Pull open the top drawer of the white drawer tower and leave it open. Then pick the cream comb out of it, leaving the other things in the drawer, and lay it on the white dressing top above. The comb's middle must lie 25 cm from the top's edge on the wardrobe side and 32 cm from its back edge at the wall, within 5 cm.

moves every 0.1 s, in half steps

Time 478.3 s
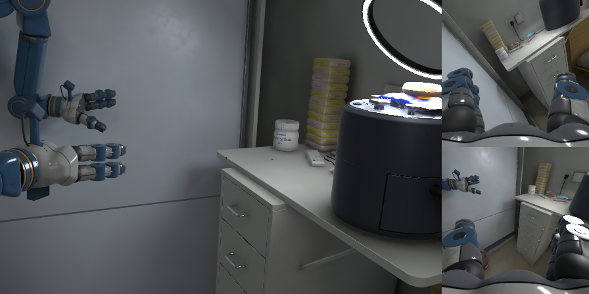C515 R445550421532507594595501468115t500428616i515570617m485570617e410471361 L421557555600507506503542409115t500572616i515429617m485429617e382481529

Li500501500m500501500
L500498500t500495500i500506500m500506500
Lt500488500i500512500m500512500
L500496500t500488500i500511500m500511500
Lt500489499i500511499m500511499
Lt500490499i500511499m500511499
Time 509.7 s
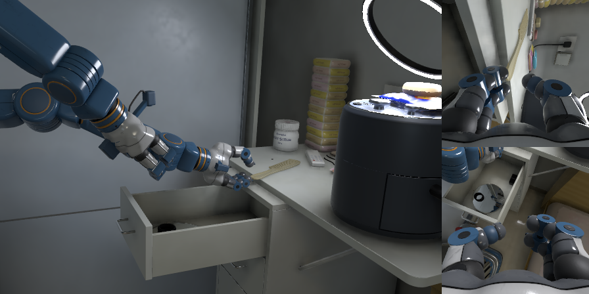C515 R471559445548574547570500429026t500475608i515524609m485524610e383477399 L519585521587529539527404512018t500521616i515481617m485481617e398547502

L452492480500498500500
L436486475498498502500
L426468478497500508500
L420454483493500515500e458394522
L420446485491500517500e449394514
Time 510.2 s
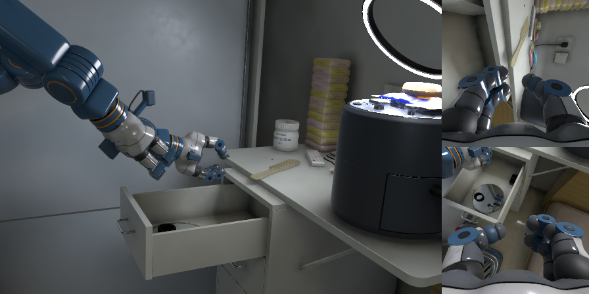C515 R471559445548574547570500429026t500475608i515524609m485524610e383477399 L500577515585536539533407515018t500521616i515481617m485481617e390522510

L423442487492500519500
L429446492493498517500
L441454493493498515500
L457466494495500512500
L471478494497500508500
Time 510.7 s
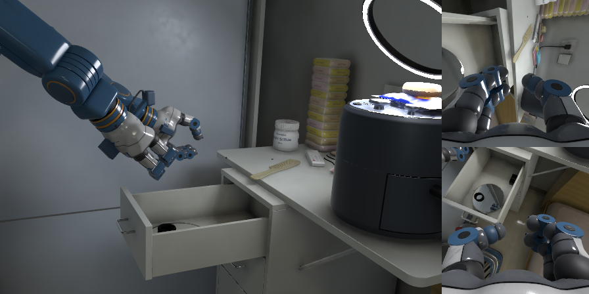C515 R471559445548574547570500429026t500475608i515524609m485524610e383477399 L484565513579549537544413520017t500521616i515481617m485481617e377503512

L486488495
hold
L500500500
hold
hold
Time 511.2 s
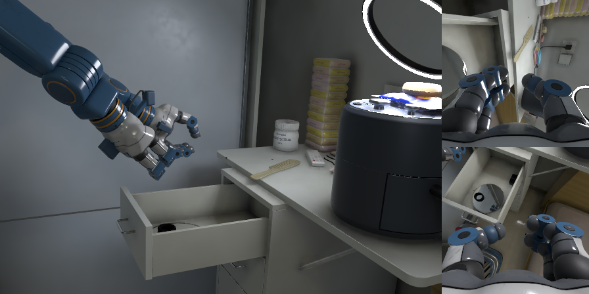C515 R471559445548574547570500429026t500475608i515524609m485524610e383477399 L483565513579549537545413521017t500521616i515481617m485481617e375501512

hold
hold
hold
hold
hold
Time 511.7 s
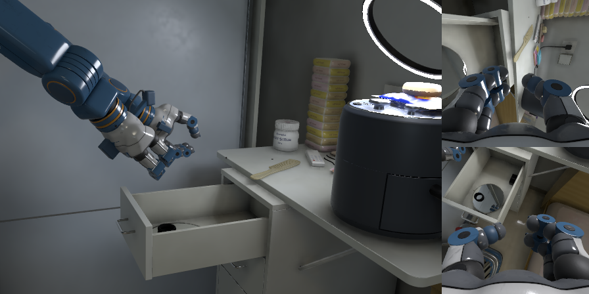C515 R471559445548574547570500429026t500475608i515524609m485524610e383477399 L483565513579549537545413521017t500521616i515481617m485481617e375501512

done
